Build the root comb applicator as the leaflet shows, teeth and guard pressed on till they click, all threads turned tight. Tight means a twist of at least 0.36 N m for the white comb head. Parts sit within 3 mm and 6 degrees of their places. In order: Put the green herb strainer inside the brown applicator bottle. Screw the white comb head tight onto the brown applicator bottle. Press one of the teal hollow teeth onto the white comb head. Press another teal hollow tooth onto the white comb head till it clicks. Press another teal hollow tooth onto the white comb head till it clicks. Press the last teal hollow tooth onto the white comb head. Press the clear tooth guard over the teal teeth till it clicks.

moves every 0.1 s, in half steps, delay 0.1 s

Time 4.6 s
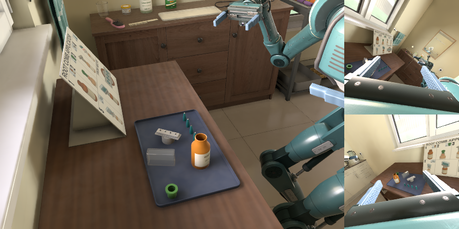C537 R548586488440516421421508561110e618641543 L572564369437507577570463561110e645624321

hold
B502502506
B509505520
B517510538
B523515553
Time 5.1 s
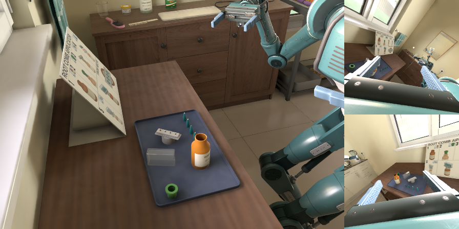C537 R544586483443516419419508558110e615641541 L572564366434507575568463563110e646624320

B526518561
B525517559
B520514549
B513509532
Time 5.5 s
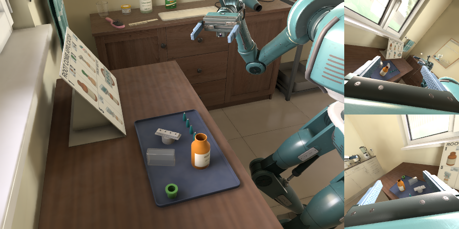C537 R527586459458516411410508544110e587641529 L574564348422507563556462574110e655624316

hold
hold
hold
hold
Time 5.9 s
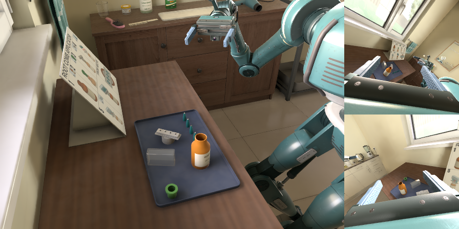C537 R524586453461516409409508540110e579641523 L576564344420507560553463576110e658624315

hold
hold
L500502500
L494510502500502502500
L486522505500504502493
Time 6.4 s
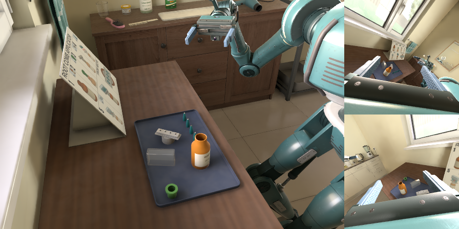C537 R524586453461516409409508541110e579641523 L576564344420507560553463576110e658624315

L472542509500510504500
L461562515500514506492
L451578522500514508500
L449584530498514508494
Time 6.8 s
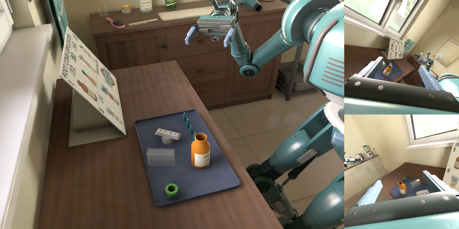C537 R524586453461516409409508541110e579641523 L569574347425504566561465571097e658629318

L447584536496512508500
L447582540492510508494
L448582546490506508500
L450580550488504508495
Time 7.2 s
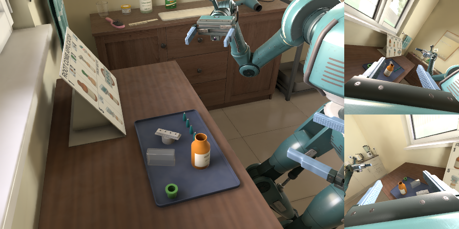C537 R524586453461516409409508541110e579641523 L558592355431501573569471566085e656635323

L450578552486504507500
L450578552486502505495
L448578554484500505500
L450578556482500505500
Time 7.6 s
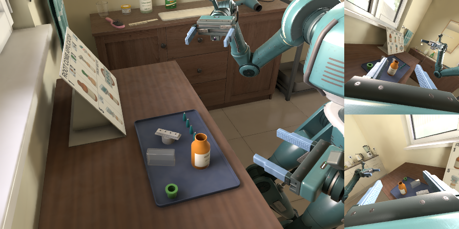C537 R524586453461516409409508541110e579641523 L547608366433504574572481566075e652639326

L448578556482500503500
L448578556482498499500
L450576556480500499500
L452574558480502497500
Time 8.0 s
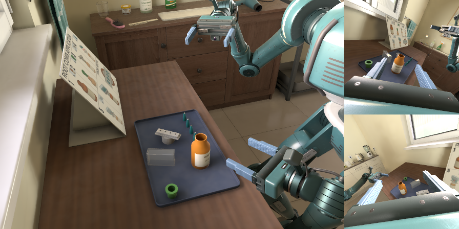C537 R524586453461516409409508541110e579641523 L537622377433511574573490568075e644642326

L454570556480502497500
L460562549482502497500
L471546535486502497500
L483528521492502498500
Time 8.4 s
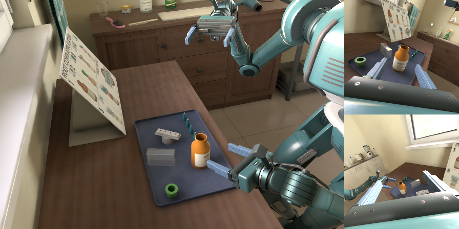C537 R524586453461516409409508541110e579641523 L527637391435523573575499567075e633646329

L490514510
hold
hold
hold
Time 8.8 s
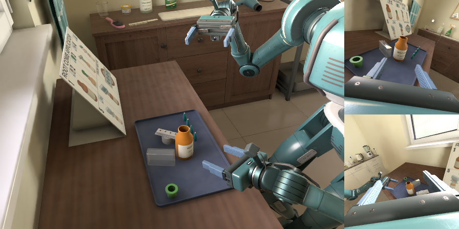C537 R524586453461516409409508541110e579641523 L526640393436524573575500566075e630647330

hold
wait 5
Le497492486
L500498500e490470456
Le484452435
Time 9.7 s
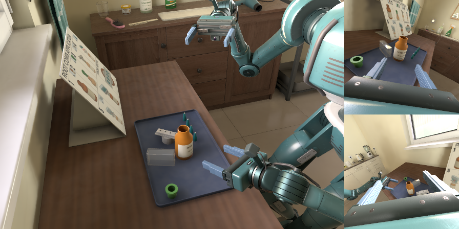C537 R524586453461516409409508541110e579641523 L526640393436524573575500566075e630647329

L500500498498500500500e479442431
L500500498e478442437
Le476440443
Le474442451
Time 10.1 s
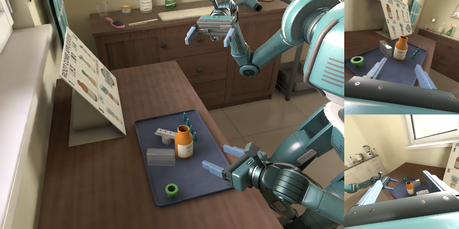C537 R524586453461516409409508541110e579641523 L526640392436525572575500566075e626636316

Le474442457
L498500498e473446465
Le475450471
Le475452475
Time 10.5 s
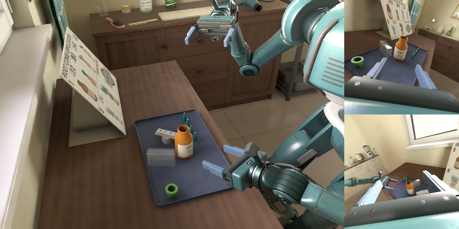C537 R524586453461516409409508541110e579641523 L526640393436525573575500566075e621624306

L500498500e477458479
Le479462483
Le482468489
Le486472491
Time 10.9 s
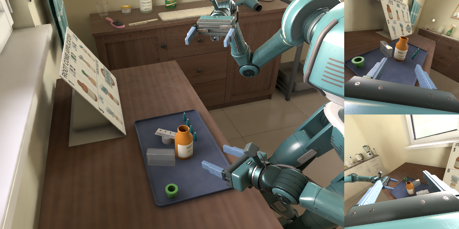C537 R524586453461516409409508541110e579641523 L526640392436525573575500566075e616615302

Le488478492
L498496502502498502500e494494498
L496490508504498506500
L495478518506496512500
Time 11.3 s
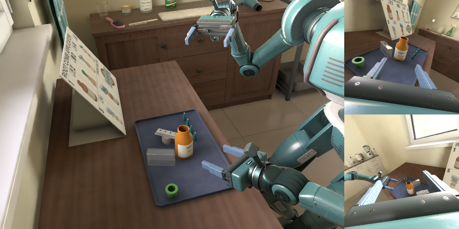C537 R524586453461516409409508541110e579641523 L525639392436525572575500566075e613611300

L491464528513492518500
L487452530517488523500
L483446529519486527500
L481444529519484527500
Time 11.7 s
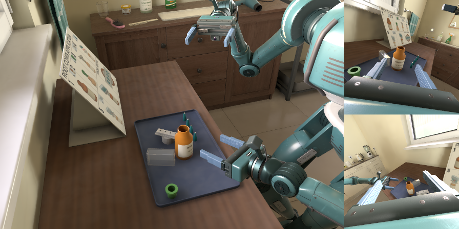C537 R524586453461516409409508541110e579641523 L523632397430510570571503570075e618625308

L483442527521482527500
L485444519521482527500
L486446510519480527500
L486448501521480525500
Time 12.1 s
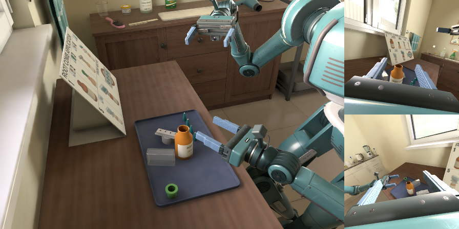C537 R524586453461516409409508541110e579641523 L520620402422485561561506579075e623644326

L488452490523480523500
L493460474527480515500
L500470458530482505500
L510490458526484491500
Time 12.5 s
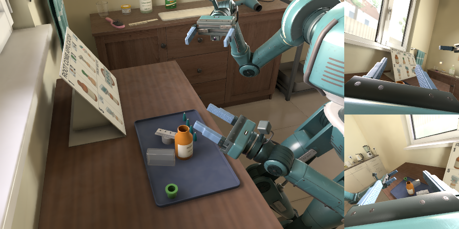C537 R524586453461516409409508541110e579641523 L517609400418464544547500588075e626654343

L515516477515490475500
L516536501505494466500
L513546522495494464500
L507552532487492464500e525506593
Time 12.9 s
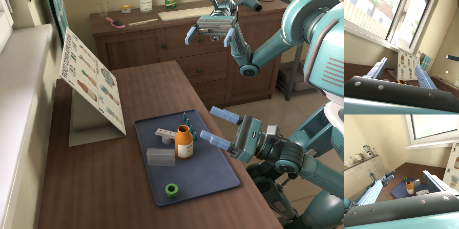C537 R524586453461516409409508541110e579641523 L520611395410472533538483591075e636657358

L501540528487494474500e510502562
hold
hold
L500500500500500500500
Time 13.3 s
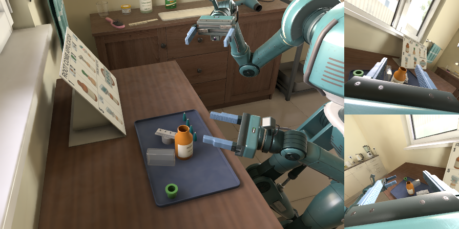C537 R524586453461516409409508541110e579641523 L520619399405490530531483594075e639658372

hold
hold
hold
L500494506500502502500
L503482514500504508500
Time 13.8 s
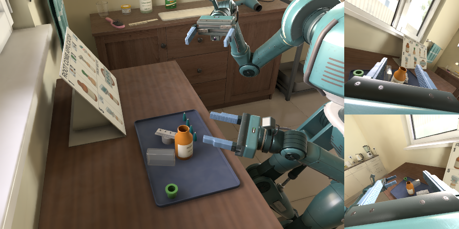C537 R524586453461516409409508541110e579641523 L520619399405490530531483594075e639658372

L503468522503508514500e490502492
L507456532505512520500e484502489
L511446538507514524500e479502485
L516436541509516528500e475502479
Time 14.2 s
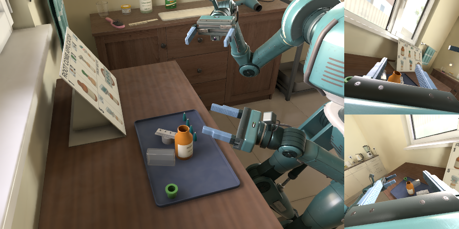C537 R524586453461516409409508541110e579641523 L521613404408481535538485591075e637658371

L520428541511516532500e469502475
L525426541513516534500e467502471
L529426535517516531500e463500469
L531428527519514529500e459498465
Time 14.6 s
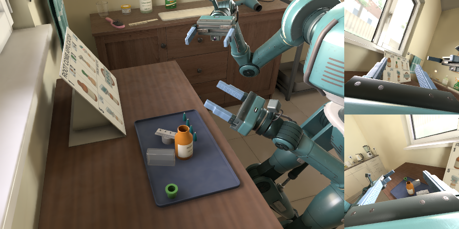C537 R524586453461516409409508541110e579641523 L525600411417462542549488586075e631659366

L527434519521510527500e457496464
L522444511523506521500e453494462
L514458503524502513500e453490460
L502474498524498503500e450488458
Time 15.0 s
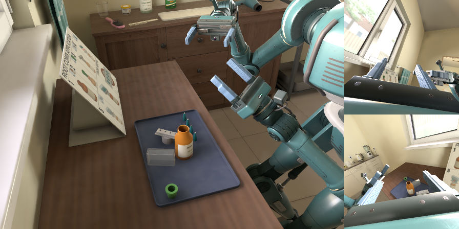C537 R524586453461516409409508541110e579641523 L531586417431440541559487580075e623658360

L490492496518494495500e450484458
L478512495511492486500e453482460
L468532495507490478500e455480460
L462552499501488470500e457478464
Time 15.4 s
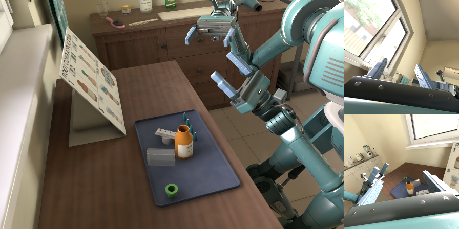C537 R524586453461516409409508541110e579641523 L530582416430435530557474578075e613655351

L458568502493486464500e459476463
L460582501483484461500e461476465
L462594499476486457500e463476465
L468602497472486455500e467474467
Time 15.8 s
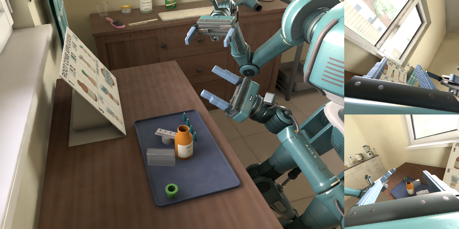C537 R524586453461516409409508541110e579641523 L522596417414456524541466584075e604650343

L478604495468488457500e471474471
L486602491465490459500e475476473
L492598486465492461500e477478475
L497588484467494465500e481478479
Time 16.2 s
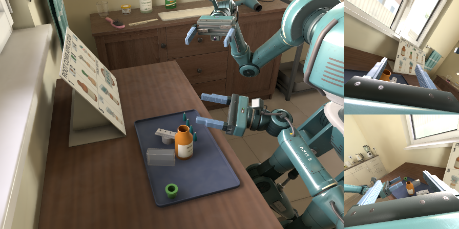C537 R524586453461516409409508541110e579641523 L517617416403490522524476594075e598645337

L503578484469496469500e483480483
L505564484473498473500e487484484
L505550484479498479500e490488488
L506534488486498487500e492492492
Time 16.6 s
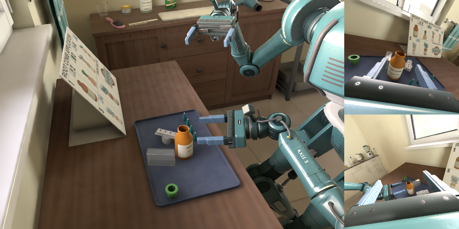C537 R524586453461516409409508541110e579641523 L516633413403514518517492598075e594641333

L504520492492500492500
L502510498496500496500
L500502500
hold
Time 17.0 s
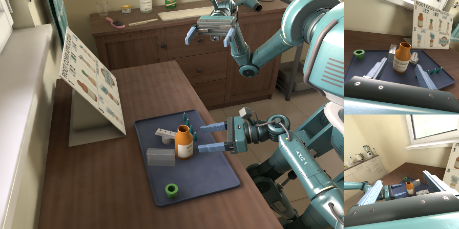C537 R524586453461516409409508541110e579641523 L517640411404525516516500599075e594640331

hold
L490502502
L478508505502500500497
L462514509502502500500
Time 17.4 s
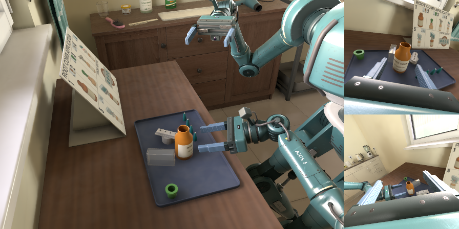C537 R524586453461516409409508541110e579641523 L517640411404525516516501599075e593640332

L454518510500502500494
L452520510
L456520510502500500496
L462516507
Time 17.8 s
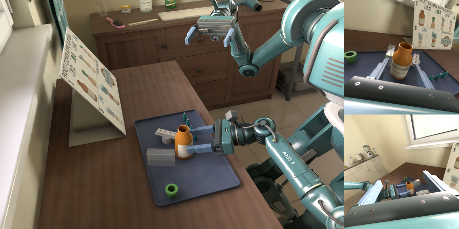C537 R524586453461516409409508541110e579641523 L508643413405525516517500599067e590640335

L472512503
L486506501
hold
hold
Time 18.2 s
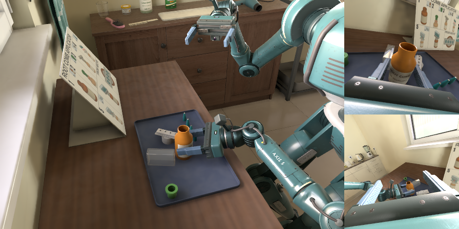C537 R524586453461516409409508541110e579641523 L502646414405525517517499599063e587639337

L500500500498500500494
hold
L500500500500500500494
L500498500500500500494
hold
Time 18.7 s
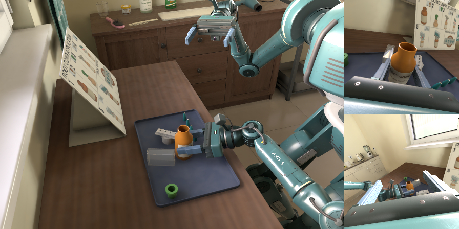C537 R524586453461516409409508541110e579641523 L502646414405525516517500599056e587639337

L500500500500500500494
hold
L500500500500500500494
hold
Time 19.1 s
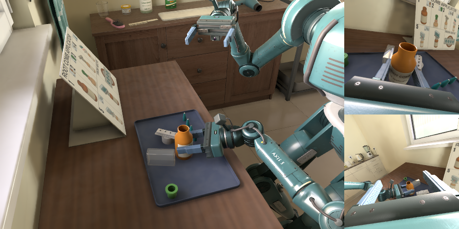C537 R524586453461516409409508541110e579641523 L502646414405525516517500599052e587639337

hold
R496506488502498498496 L500486500
R489514472502496494486 L504474502500502500500
R480528449506492488500 L524474501502510500500
R471540429509490484486 L550482500500518500500
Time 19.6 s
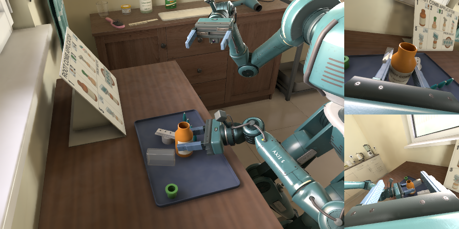C537 R523587451463517409408509539099e577641523 L502643414405525517518500598052e586639337

R467550417513488482500 L572492499500524500500
R465554411515488481487e448490452 L580500501500528500500
R465558409517490485500e450490444 L564512502500522500500
R467560409520492487487e450486442 L538520501500514500500
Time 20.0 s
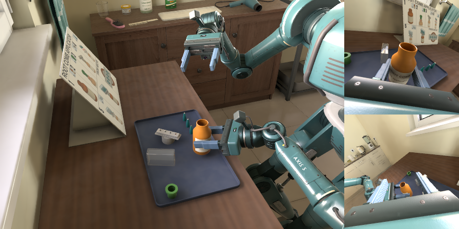C537 R516598431475531408407519532074e568638515 L517641414409525534535500594052e593635326

R467562411522492489500e452484442 L516526501
R467562411524492491486e456480440 L506526500
R467562411524494495500e460480437 L500518500
R469564413524494497494e464480435 L500506500
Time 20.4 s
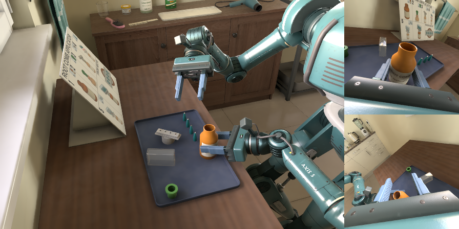C537 R509611412483547413406520529051e558635503 L521646414411525538539500592052e598635323

R469566413524494499500
R469568413524496501500
R469568415524496505500
R471568417524496507500
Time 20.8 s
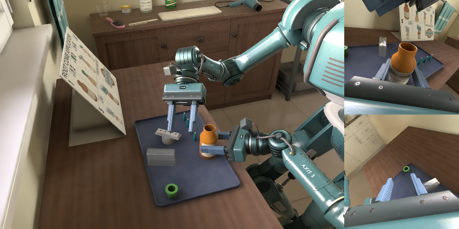C537 R503625393487562422405515528048e551630489 L521646414411524538539500592052e598636323

R471566423524496511500
R473560429522498513500
R480544449516500511500
R487526466508500508500
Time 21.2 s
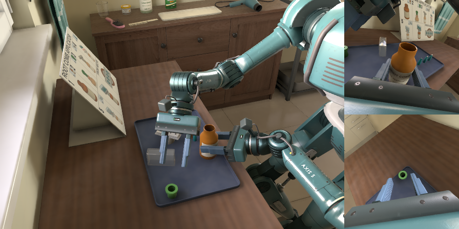C537 R498638377484573433404503527048e547624474 L521646414411524538539500592052e598636323

R493514484504500504500
hold
hold
hold
hold
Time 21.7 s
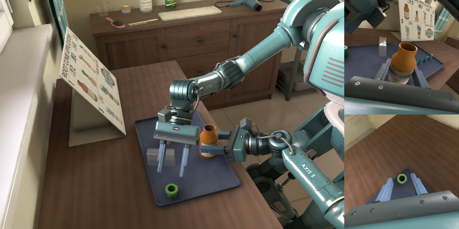C537 R497641374482574436404500527048e547623470 L521646414411524538539500592052e598636323

R500510494
R500522488500498500500 L500504500500500500500
R499536482
R497544480
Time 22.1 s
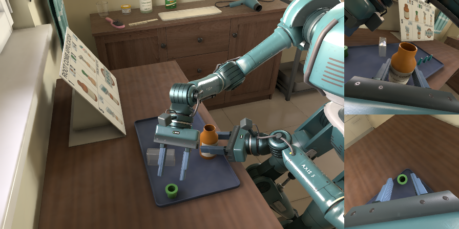C537 R497644373482574435403500526048e547623469 L521646414411524538539500592052e598636323

R497540484
R498530490
R498516496
hold
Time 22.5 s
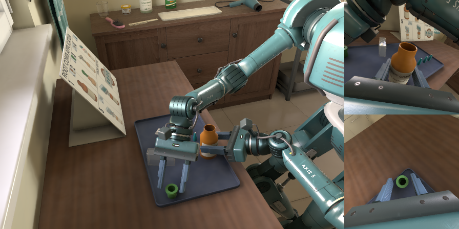C537 R496651370483574435403500526048e549624466 L521646414411524538539500592052e598636323

hold
R500500500500500500479
hold
hold
hold
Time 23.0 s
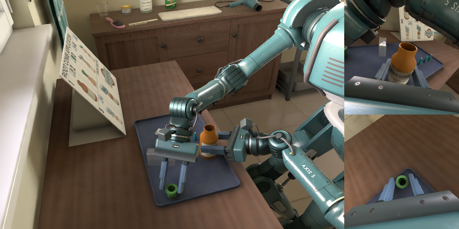C537 R496652370483574435403500526038e549624466 L521646414411524538539500592052e598636323

hold
hold
R500500500500500500494
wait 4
R500490500e502502496
R502474502
R513456516500498500500
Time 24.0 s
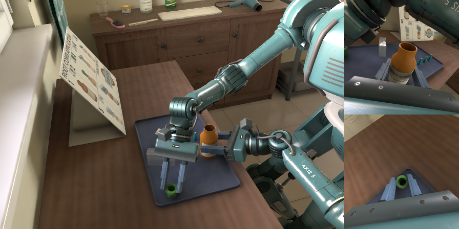C537 R496651370482574435403500526032e549624465 L521646414411524538539500592052e598636323

R521442533500496500500
R532436551500494500500
R542434561498490498500
R546436568500490498500
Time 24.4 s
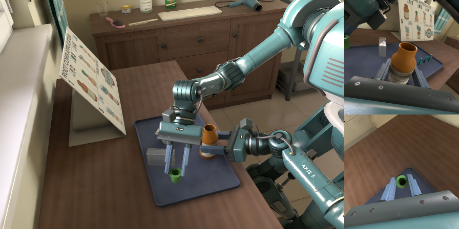C537 R499641374483574435403500524032e547624472 L521646414411524538539500592052e598636323

R549440570500490498500
R551446574500490500500e504506556
R553454578500488500500e508510558
R555464580500488498500
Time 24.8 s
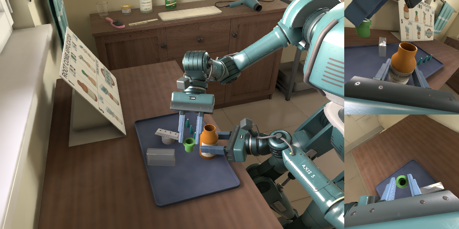C537 R510627391488574433401500517032e547626485 L521646414411524538539500592052e598636323

R555474582502488498500
R553484576502490498500
R546494566500490498500
R527510539
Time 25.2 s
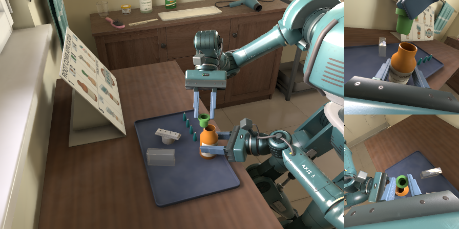C537 R521621408493574433400499510032e550627498 L521646414411524538539500592052e598636323

R511522516
R502518502
hold
hold
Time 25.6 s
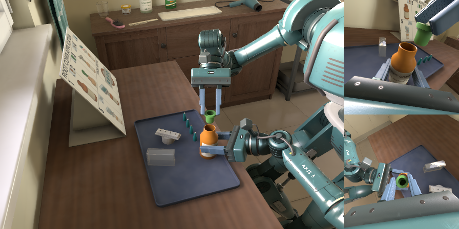C537 R525623414496574433400500507032e553630504 L521646414411524538539500592052e598636323

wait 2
R498502492
R497504482502500500500
R495508476
R495514476
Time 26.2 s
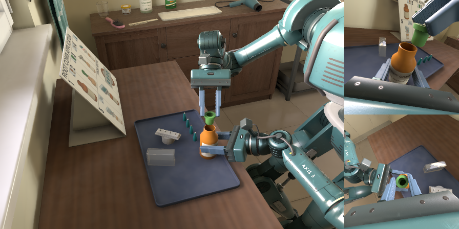C537 R525624413496574433400500507032e552629503 L521646414411524538539500592052e598636323

R497524486
R500532496
R500528500e516518503
R500522500
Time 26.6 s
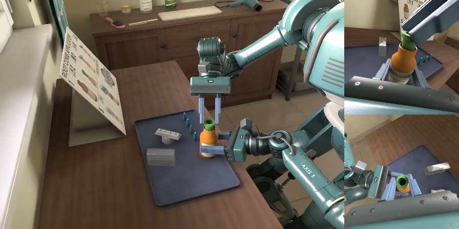C537 R524628409496574433400500507032e553631501 L521646414411524538539500592052e598636323

R500512500
hold
hold
R500504500502500500514
